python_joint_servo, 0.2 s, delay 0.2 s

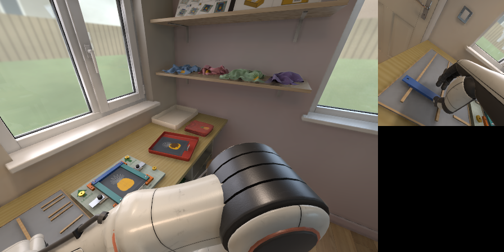R joints -53 -13 136 -63 35 71, 404 335 875, 12 7 -99, 95 27 13, 31, tips 21 40 176, 33 93 178, 9 93 177, -14 58 94, -30 56 84. Torso joints 359. Base. Camera 7 96 1452, 64 -59 -49, -68 -73 0
arm.servo_j([-0.931, -0.235, 2.371, -1.099, 0.606, 1.239])
arm.gripper.move(0.031)
arm.move_thumb(0.021, 0.040, 0.176)
arm.move_index(0.033, 0.093, 0.178)
arm.move_middle(0.009, 0.093, 0.177)
arm.move_ring(-0.014, 0.058, 0.094)
arm.move_little(-0.030, 0.056, 0.084)
torso.move(0.359)
base.move(0.000, 0.000, 0.000)

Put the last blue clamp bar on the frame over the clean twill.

arm.servo_j([-0.933, -0.205, 2.413, -1.222, 0.554, 1.409])
